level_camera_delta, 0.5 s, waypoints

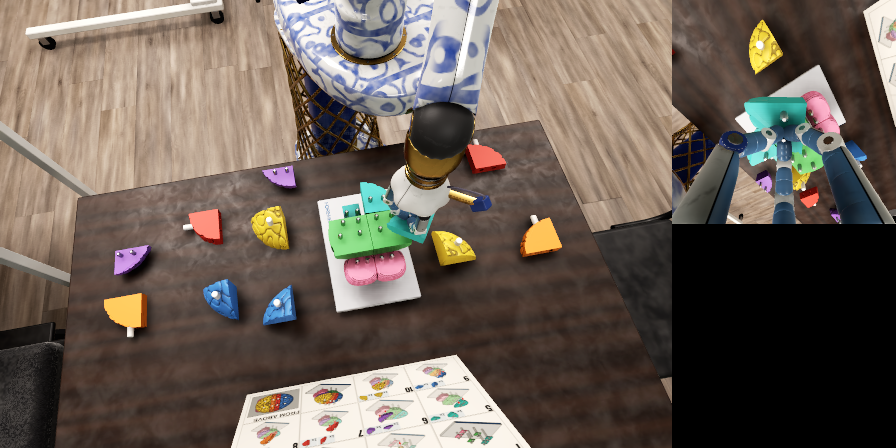R 112 628 273, 1 100 -1, -79 0 -61, 2, tips 0 -8 145, 7 4 145, -10 6 145. Base. Camera 1566, -3 92 38, 100 3 0

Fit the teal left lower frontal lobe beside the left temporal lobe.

R378507556501442501521t500521486i472485476m528483477 B500500500
